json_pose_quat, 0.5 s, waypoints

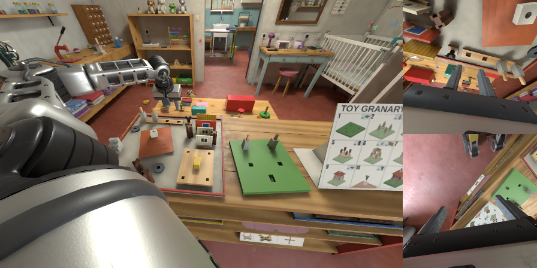R 343 -212 385, 0 0 -100, 0 100 0, 110. L 409 536 139, 27 22 -94, -64 77 -1, 36. Base. Head 43 43. Camera 100 57 479, 53 50 -68, 69 -73 0
{"right": {"position": [0.343, -0.212, 0.385], "rotation": [0.000, 0.000, -1.000, 0.000], "gripper": 0.110}, "left": {"position": [0.409, 0.536, 0.139], "rotation": [0.169, -0.334, 0.926, 0.058], "gripper": 0.036}, "base": [0.000, 0.000, 0.000], "head": [0.756, 0.750]}

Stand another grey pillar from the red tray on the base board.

{"left": {"position": [0.368, 0.661, 0.129], "rotation": [0.194, -0.316, 0.926, 0.070]}, "head": [0.755, 0.750]}
